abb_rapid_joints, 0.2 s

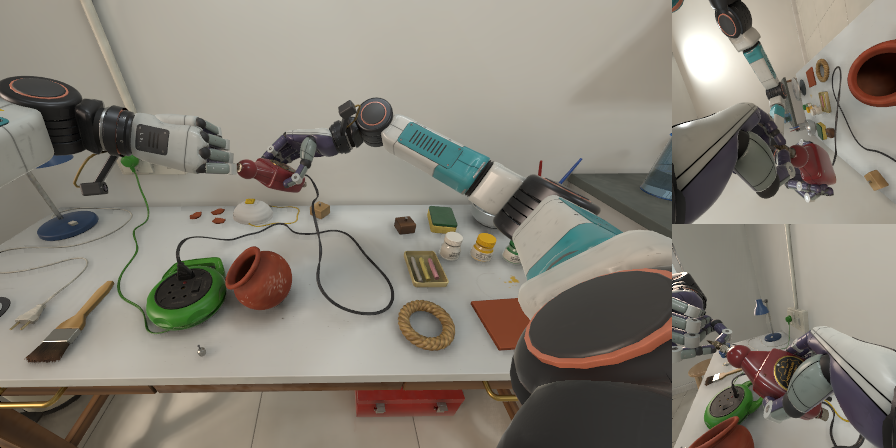R joints 39 70 -16 93 118 -53 8, 574 -336 977, 8 78 -62, 98 6 20, 67, tips 16 10 122, 20 94 122, 3 91 123, -12 97 121, -28 96 101. L joints 100 -2 -82 46 -27 75 34, 563 -245 1023, 16 -87 -47, 97 21 -7, 0, tips 16 -37 104, 20 -57 104, 7 -32 73, -8 -28 66, -17 -31 58. Torso joints 278. Camera 140 -64 1201, 57 -59 -58, -72 -70 0
T_ROB_R: MoveAbsJ [38.9,70.5,-15.9,92.9,118.0,-52.8,8.3], vmax, fine, tool0;
T_ROB_R: g_MoveTo 66.9;
T_ROB_R: Set_thumb [16.2,10.3,121.6];
T_ROB_R: Set_index [20.0,93.6,121.8];
T_ROB_R: Set_middle [3.3,90.8,123.2];
T_ROB_R: Set_ring [-12.4,96.9,121.3];
T_ROB_R: Set_little [-28.0,96.1,101.1];
T_ROB_L: MoveAbsJ [99.6,-2.4,-81.9,45.9,-27.1,74.8,34.4], vmax, fine, tool0;
T_ROB_L: g_MoveTo 0.0;
T_ROB_L: Set_thumb [16.0,-37.1,103.7];
T_ROB_L: Set_index [19.7,-57.0,103.7];
T_ROB_L: Set_middle [6.6,-31.7,72.6];
T_ROB_L: Set_ring [-7.9,-28.4,66.2];
T_ROB_L: Set_little [-17.0,-30.5,57.9];
Set_torso [278.0];

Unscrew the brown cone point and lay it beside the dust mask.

T_ROB_R: MoveAbsJ [38.9,70.6,-15.8,93.0,118.1,-52.9,8.2], vmax, fine, tool0;
T_ROB_R: g_MoveTo 51.9;
T_ROB_R: Set_thumb [18.5,58.7,103.7];
T_ROB_R: Set_index [20.2,72.4,123.3];
T_ROB_R: Set_middle [4.6,70.3,120.6];
T_ROB_R: Set_ring [-12.4,96.8,121.9];
T_ROB_R: Set_little [-28.1,98.4,100.0];
T_ROB_L: MoveAbsJ [96.6,0.7,-80.5,50.8,-23.4,68.4,42.4], vmax, fine, tool0;
T_ROB_L: Set_thumb [18.7,-46.8,97.9];
T_ROB_L: Set_index [21.5,-45.0,95.9];
T_ROB_L: Set_middle [6.6,-32.7,70.7];
T_ROB_L: Set_ring [-8.0,-28.5,64.1];
T_ROB_L: Set_little [-15.9,-31.4,57.1];
